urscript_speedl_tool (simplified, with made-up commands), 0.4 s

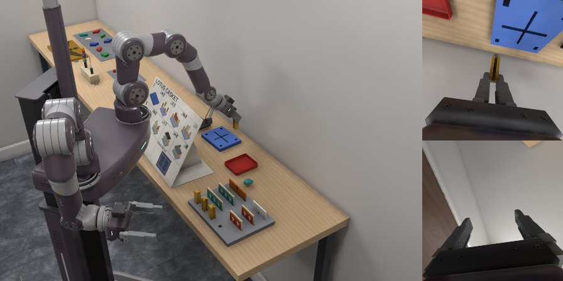R -174 962 1018, 99 7 -8, 9 -5 99, 94. L 80 1124 1831, 55 75 37, -56 0 83, 17. Base. Camera 1238, -1 56 83, 100 2 0

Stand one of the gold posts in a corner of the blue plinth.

right: speedl(in_tool([0.000, 0.001, 0.001, 0.00, 0.00, 0.00]), a=5)
right: rq_move(0)
left: speedl(in_tool([0.054, 0.001, 0.065, 0.00, 0.00, 0.00]), a=5)
left: rq_move(255)
set_base([0.000, 0.000, 0.000])
